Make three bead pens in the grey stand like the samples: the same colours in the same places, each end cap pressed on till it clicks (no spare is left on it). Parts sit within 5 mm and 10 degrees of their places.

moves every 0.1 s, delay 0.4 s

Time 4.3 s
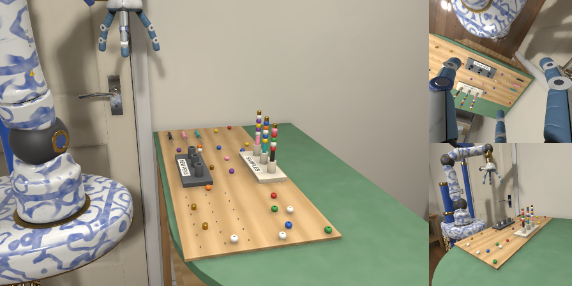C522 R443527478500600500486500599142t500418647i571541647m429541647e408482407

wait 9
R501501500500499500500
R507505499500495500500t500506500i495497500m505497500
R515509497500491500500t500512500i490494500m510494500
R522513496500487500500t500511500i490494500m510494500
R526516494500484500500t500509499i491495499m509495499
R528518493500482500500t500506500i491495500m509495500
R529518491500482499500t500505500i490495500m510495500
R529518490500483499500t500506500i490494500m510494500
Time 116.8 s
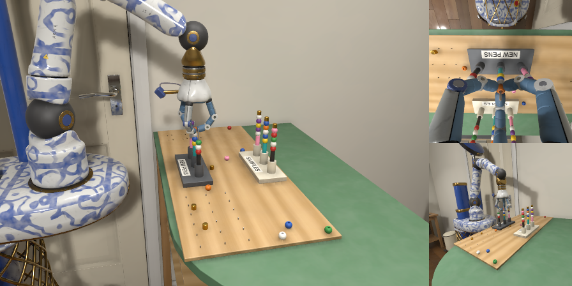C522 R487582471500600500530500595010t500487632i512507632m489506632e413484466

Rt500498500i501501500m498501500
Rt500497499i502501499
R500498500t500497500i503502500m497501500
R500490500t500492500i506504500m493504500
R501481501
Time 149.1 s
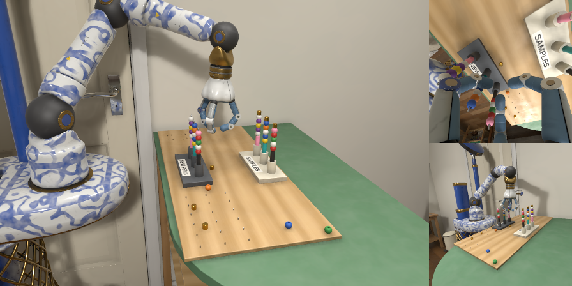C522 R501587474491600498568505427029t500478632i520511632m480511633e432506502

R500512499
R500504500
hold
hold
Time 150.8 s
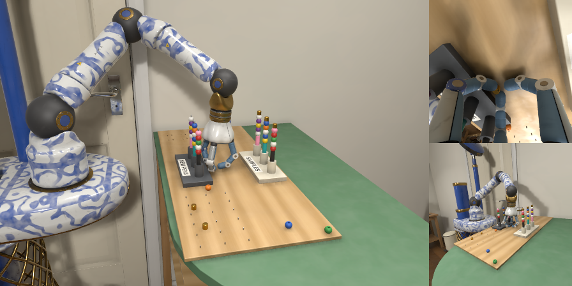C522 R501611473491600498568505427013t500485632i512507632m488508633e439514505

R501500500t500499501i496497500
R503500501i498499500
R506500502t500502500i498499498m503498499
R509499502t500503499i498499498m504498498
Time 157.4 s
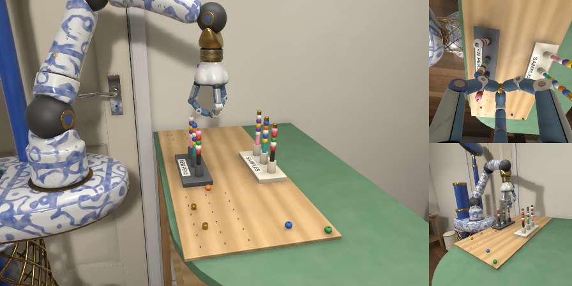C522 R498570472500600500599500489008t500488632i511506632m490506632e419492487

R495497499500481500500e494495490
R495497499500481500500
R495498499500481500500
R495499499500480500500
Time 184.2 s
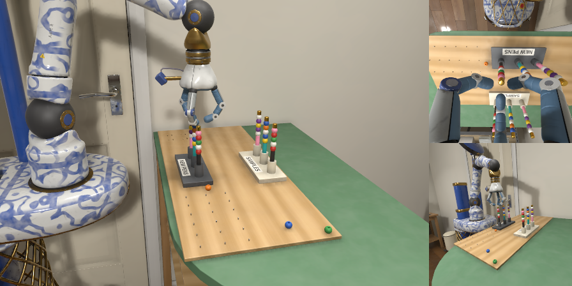C522 R490570456500600500529500596026t500479632i518511633m482511633e413484467

hold
R500507500t500502500i499499500m501499500
R499514501t500506500i496497500m504497500
R499514501
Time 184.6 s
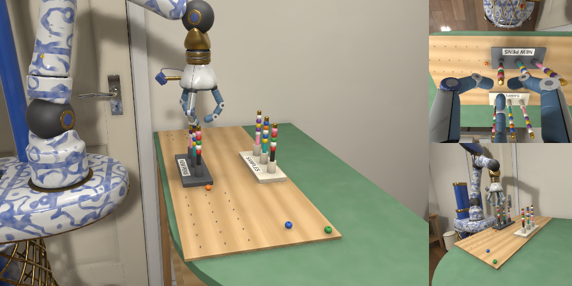C522 R490570456500600500529500596026t500479632i518511633m482511633e413484467

R500509500i496497500m504497500
R500505500t500504500i495497500m505497500
Ri495498500
Rt500504500i495498500m505498500
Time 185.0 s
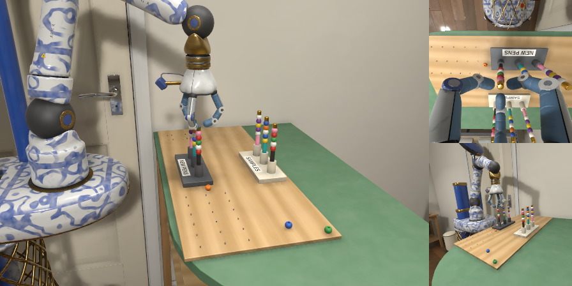C522 R490574456500600500529500596021t500482632i516509633m484509633e414484468

Rt500504500i495497500m505497500
Rt500500499i498499498m502499498
R501499500t500502498i496497496m504497496
R501498500t500502497i495497495m505497495
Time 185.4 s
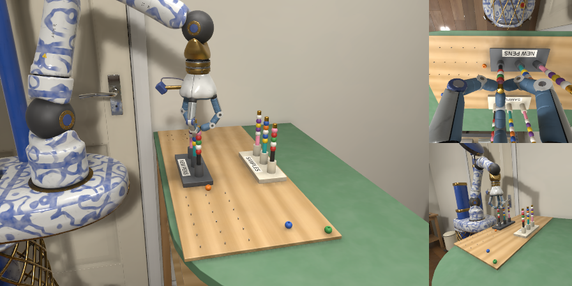C522 R490575456500600500529500596009t500487633i511506633m489506633e415485469

R501497500i496498497m504498497
R500497500
hold
hold
hold
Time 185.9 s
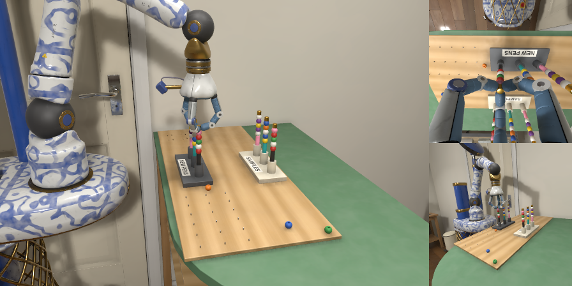C522 R490575456500600500529500596008t500487632i510506632m490505632e415485469

hold
R500502500t500501499i498499499m502499499
R500504500t500500501i499500500m501500500
Rt500499500i501501500m499500500
R500501499t500498500i502501500m499501500
Rt500498499i502501499m498501499
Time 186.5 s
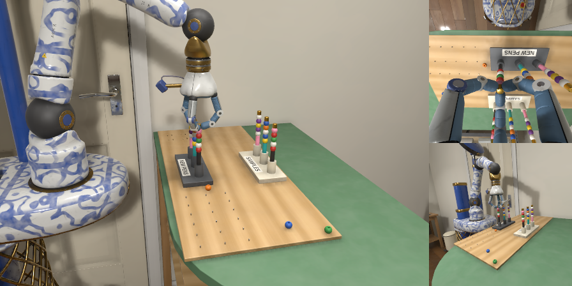C522 R490574456500600500529500596008t500487632i510506632m490505632e415485469

R500500500t500497499i503501499m497502499
Rt500492500i508505500m492505500
Rt500491501i509506501m491506501
hold
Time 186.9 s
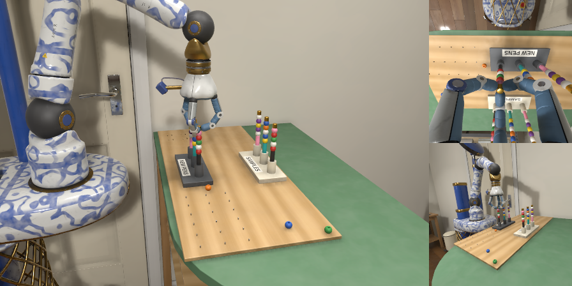C522 R490575456500600500529500596011t500486632i511506633m489506633e415485469

R500499500
R500492500
R500484501
R499474508e490496491
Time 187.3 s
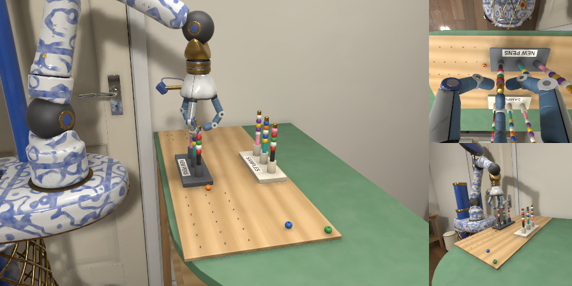C522 R490576456500600500529500596025t500478632i518510632m482510632e415485469

R498468517e488496489
R496469526e488496488
R496475530e491498491
R497485527
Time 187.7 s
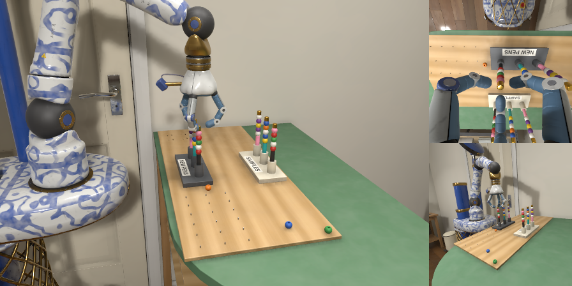C522 R490572456500600500529500596033t500475633i521513633m479513633e414484467

R498492519
R498497510
hold
hold
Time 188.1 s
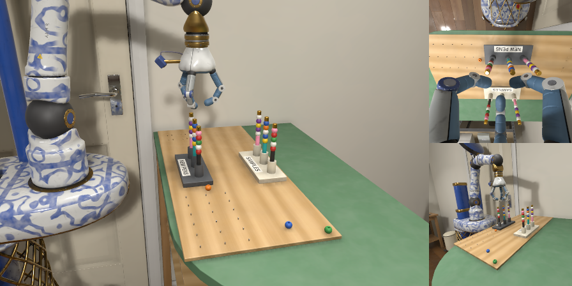C522 R489560466500600500529500596034t500475633i521513633m479513633e409483463

hold
hold
hold
hold
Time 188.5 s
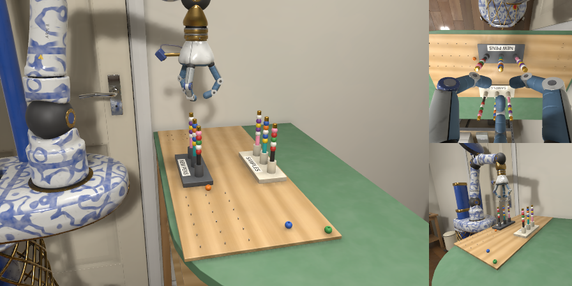C522 R488558471500600500529500596034t500475633i521513633m479513633e408483462

hold
hold
hold
hold
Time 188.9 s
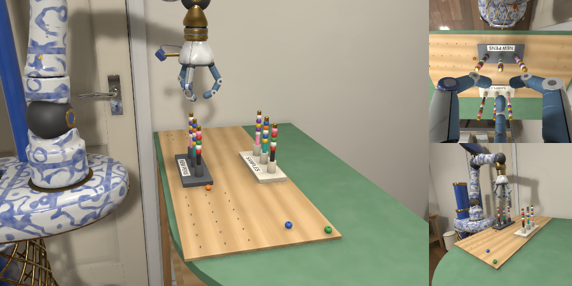C522 R488558471500600500529500596034t500475633i521513633m479513633e408483462

hold
hold
hold
hold
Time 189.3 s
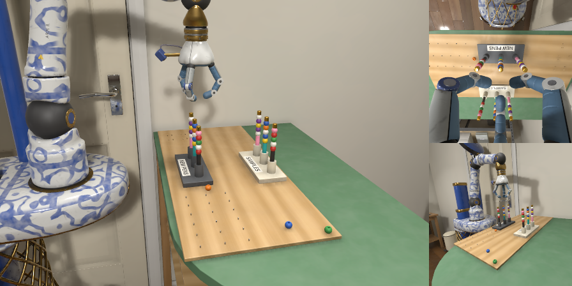C522 R488558471500600500529500596034t500475633i521513633m479513633e408483462

done
